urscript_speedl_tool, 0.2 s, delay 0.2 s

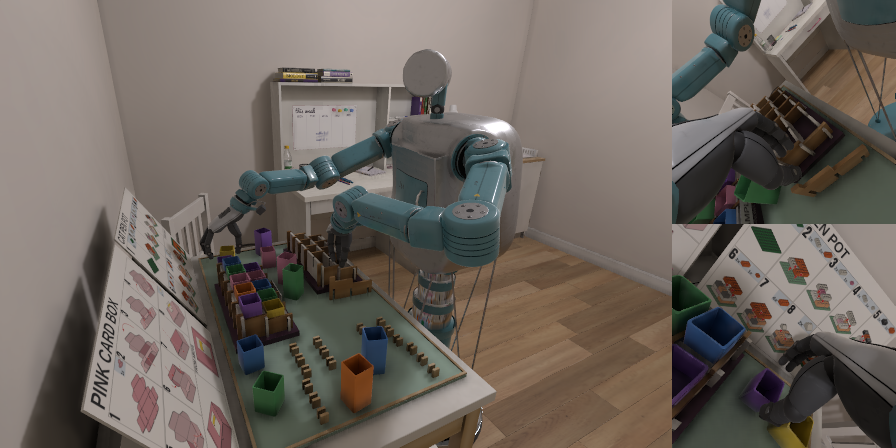R -328 475 967, 0 100 0, -92 0 -39, 63, tips 15 8 124, 24 85 125, 7 85 125. L 16 446 873, 0 100 0, 37 1 -93, 25, tips 15 -27 124, 24 -67 126, 6 -67 126. Base. Camera 564, 1 37 93, 100 -2 0

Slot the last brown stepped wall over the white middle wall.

speedl(in_tool([0.000, 0.000, 0.000, 0.00, 0.00, 0.00]), a=5) # right
rq_move(89) # right
set_thumb([0.000, 0.000, 0.000]) # right
set_index([0.000, 0.000, 0.000]) # right
set_middle([0.000, 0.000, 0.000]) # right
speedl(in_tool([0.001, 0.010, 0.012, -0.01, 0.00, 0.02]), a=5) # left
rq_move(189) # left
set_thumb([0.000, 0.000, 0.000]) # left
set_index([0.000, 0.000, 0.000]) # left
set_middle([0.000, 0.000, 0.000]) # left
set_base([0.000, 0.000, 0.00])
